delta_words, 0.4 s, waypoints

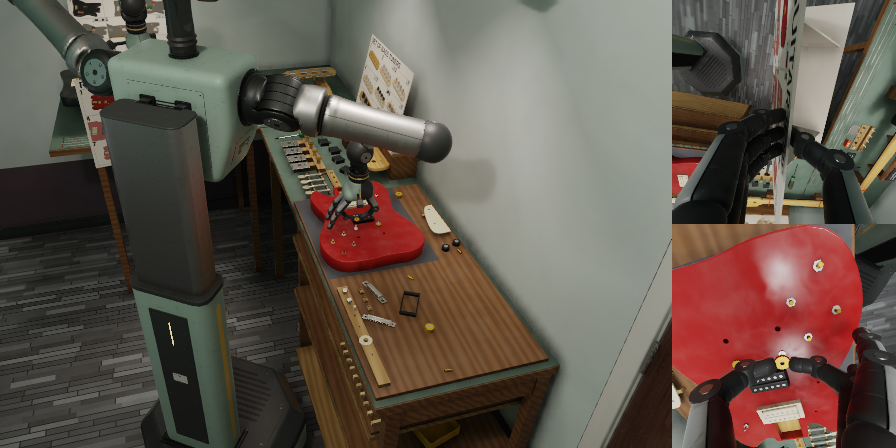R 83 1016 1431, 0 100 1, -99 0 -11, 12, tips 0 -17 129, 23 82 143, 0 12 131, -23 82 142. L -599 720 1793, -3 100 7, -42 -8 91, 0, tips 0 9 144, 23 -6 146, 0 -6 146, -23 -6 146. Base. Camera 1122, 1 59 81, 100 -2 0

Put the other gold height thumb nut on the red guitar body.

R left 1 down 25 away 36 cw 1 tipright 1 close 12t500503499i500500500m500495498r500501500 L left 1 up 1 away 1t500479489i500514493m500515492r500514493 B500500500
